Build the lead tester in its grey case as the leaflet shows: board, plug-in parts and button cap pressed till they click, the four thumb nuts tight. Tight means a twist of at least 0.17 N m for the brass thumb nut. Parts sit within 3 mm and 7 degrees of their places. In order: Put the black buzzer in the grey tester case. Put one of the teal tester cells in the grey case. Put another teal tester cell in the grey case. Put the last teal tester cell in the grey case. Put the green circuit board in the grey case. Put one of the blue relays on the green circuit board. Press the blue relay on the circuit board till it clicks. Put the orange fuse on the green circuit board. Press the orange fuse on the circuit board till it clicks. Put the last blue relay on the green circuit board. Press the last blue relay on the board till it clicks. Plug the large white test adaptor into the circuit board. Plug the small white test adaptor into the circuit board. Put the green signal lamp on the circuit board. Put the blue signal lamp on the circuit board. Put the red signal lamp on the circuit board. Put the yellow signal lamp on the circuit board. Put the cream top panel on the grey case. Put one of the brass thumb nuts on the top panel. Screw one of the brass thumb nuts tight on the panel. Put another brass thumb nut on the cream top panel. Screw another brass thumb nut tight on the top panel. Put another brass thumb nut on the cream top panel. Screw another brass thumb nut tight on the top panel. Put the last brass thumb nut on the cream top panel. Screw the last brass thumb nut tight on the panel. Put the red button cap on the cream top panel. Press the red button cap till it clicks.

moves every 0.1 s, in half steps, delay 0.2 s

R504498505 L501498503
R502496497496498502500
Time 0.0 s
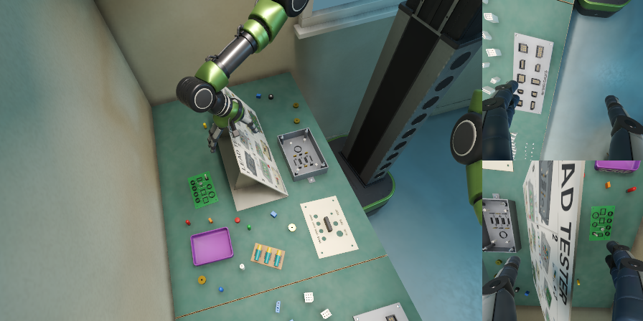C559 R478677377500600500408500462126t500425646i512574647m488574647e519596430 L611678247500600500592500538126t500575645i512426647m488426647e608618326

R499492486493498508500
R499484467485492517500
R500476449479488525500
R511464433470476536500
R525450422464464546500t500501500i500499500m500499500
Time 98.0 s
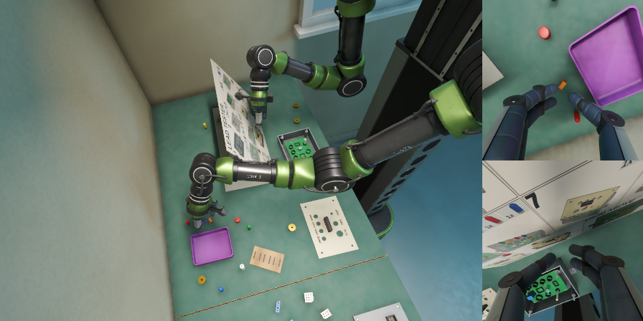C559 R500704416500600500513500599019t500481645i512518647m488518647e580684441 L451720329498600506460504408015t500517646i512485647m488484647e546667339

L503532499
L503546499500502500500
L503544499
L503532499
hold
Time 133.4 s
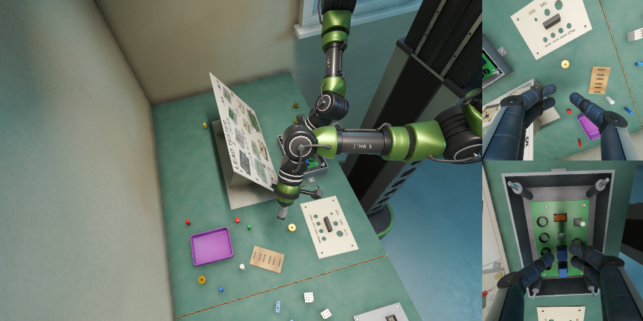C559 R538720389501600502595498531025t500477646i512518647m488520647e564625469 L515693325500600500465500406020t500519645i512482646m488482647e607630337

R527494509t500504499
R530500508
R522506506
R515512502
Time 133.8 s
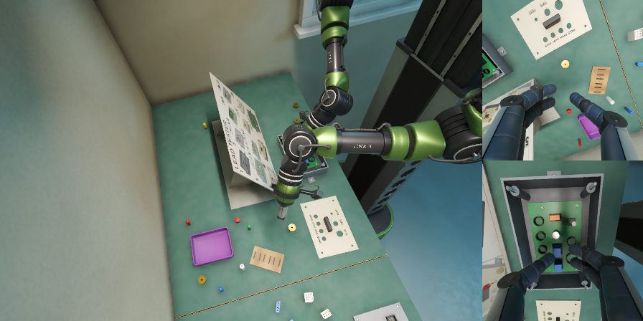C559 R541718390500600500595500531021t500480646i512518647m488518647e562624472 L515692325500600500465500406020t500519645i512482646m488482647e607630337

R506514501
R501516498
R500516500
R500520500
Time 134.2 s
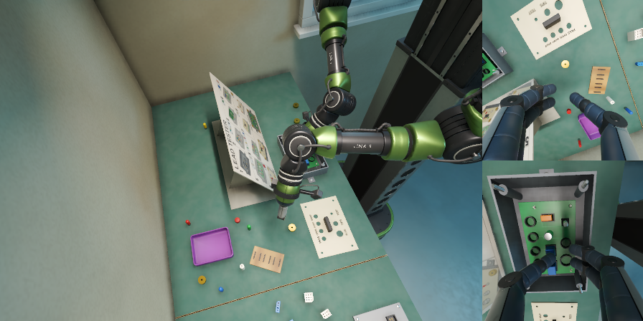C559 R543720390500600500595500531019t500482645i512518647m488518647e560624472 L515692325500600500465500406020t500519645i512482646m488482647e607630337

R500522500
Rt500497502
Rt500496503
Rt500494504
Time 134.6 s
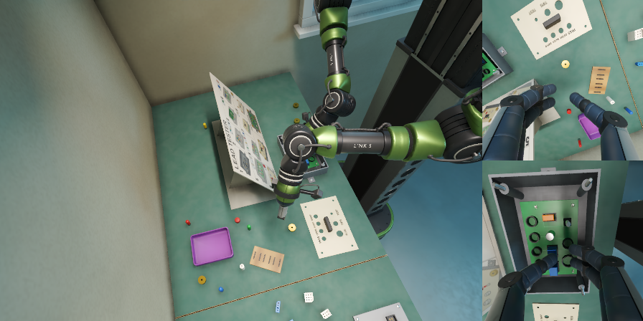C559 R542721390498600500595502530016t500485643i512518647m488518647e561624471 L515693325500600500465500406020t500519645i512482646m488482647e607630337

hold
Rt500492504
R505514503
R507508504t500491505
R507500504t500490505
R505490503
R503474502t500492503
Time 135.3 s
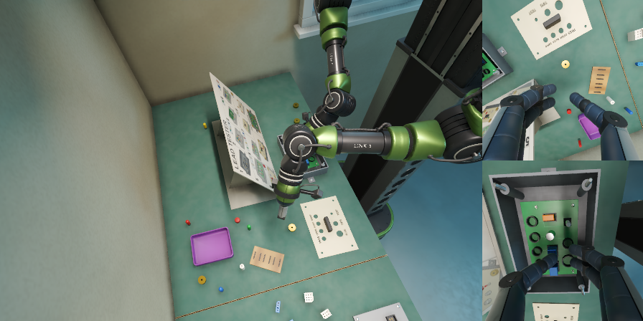C559 R542720390499600500595501531018t500482645i512518647m488518647e560624472 L515693325500600500465500406020t500519645i512482646m488482647e607630337

R502450501501504498500
R493418508501514498500t500502498
R483386520500532500500t500505497
R459378546500548500500
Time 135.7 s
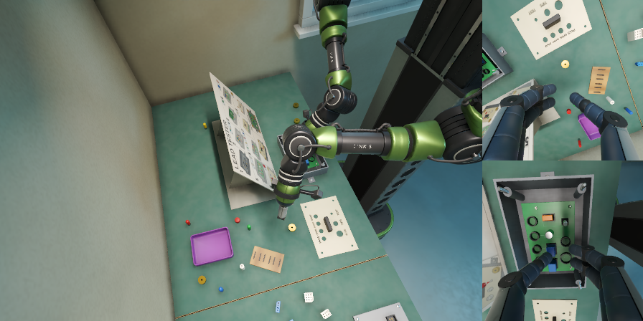C559 R543715390500600500596500529026t500474649i512518647m488518647e560623475 L515693325500600500465500406020t500519645i512482646m488482647e607630337

R436392574500562500500t500503499
R415426594502568501500
R406460605502570501500
R404484608502568501500
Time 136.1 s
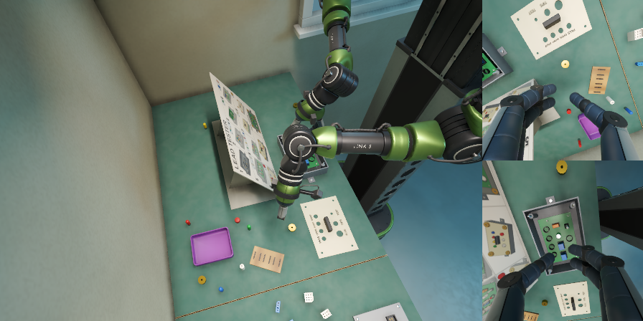C559 R535695398501600499600499502021t500480646i512518647m488518647e571619482 L515692325500600500465500406020t500519645i512482646m488482647e607630337

R404496608502566501500
R402498607502564501500
R397500609503560502500
R394500614503556502500
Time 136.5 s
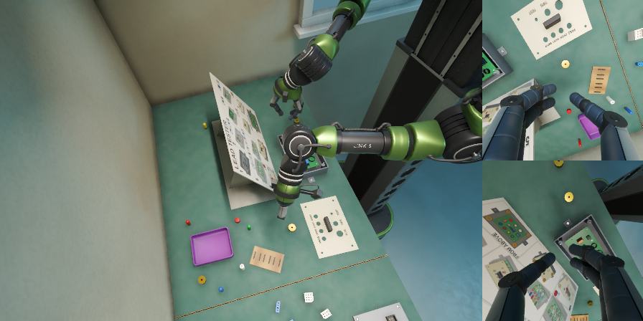C559 R518692417501600499593498462020t500480646i512518647m488518647e592619470 L515692325500600500465500406020t500519645i512482646m488482647e607630337

R391502619503544502500
R389500623502528504500
R388500624502514504500
R387500626
